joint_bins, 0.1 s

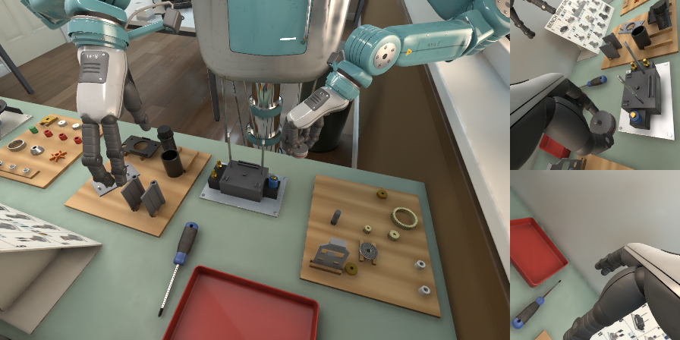R joints 61 42 -57 107 40 -84 53, 531 -199 305, 0 0 -100, 100 0 0, 96, tips 15 -12 123, 21 106 124, 4 106 125. L joints 51 43 -72 116 53 -55 8, 386 80 192, 0 0 -100, -48 88 0, 22, tips 15 -22 124, 15 -72 125, 6 -45 67. Torso joints 428. Base. Camera 801 0 567, -67 -3 -74, -5 100 1

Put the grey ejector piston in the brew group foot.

128 128 128 128 128 128 128 255 128 128 128 128 128 128 128 128 128 128 110 128 131 110 107 154 18 128 128 128 128 128 128 128 128 128 128 128 128 128
